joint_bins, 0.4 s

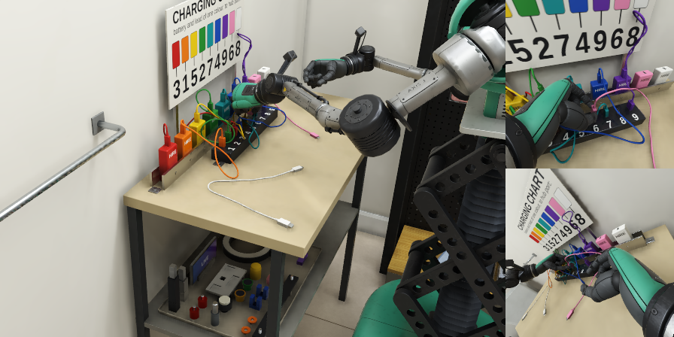R joints 9 13 14 83 90 -68 -2, 504 -192 100, 0 98 -21, 100 -1 -1, 14, tips 15 26 124, 16 67 126, 6 44 74, -10 40 66, -21 39 60. L joints 47 28 -59 80 33 -33 64, 614 16 73, 14 -57 -81, -99 -5 -14, 4, tips 14 -34 124, 16 -59 125, 6 -46 62, -10 -43 56, -22 -42 51. Torso joints 309. Base. Camera 28 1398 744, 33 -80 -50, -92 -40 4

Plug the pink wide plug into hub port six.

128 128 128 128 128 128 128 36 128 128 128 128 128 128 128 128 128 128 128 128 128 128 128 130 128 126 125 136 130 124 0 128 131 129 128 125 129 128 128 128 128 128 128 128 128 128 128 128 128 128
